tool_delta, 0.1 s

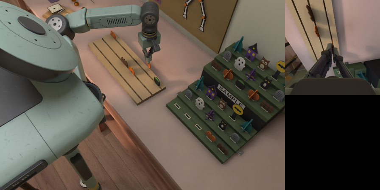R 32 862 797, 0 100 1, 92 0 40, 2. Base. Camera 1800, 0 83 56, 100 -1 0

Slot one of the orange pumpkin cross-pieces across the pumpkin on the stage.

R446512495501500518498 B500500500
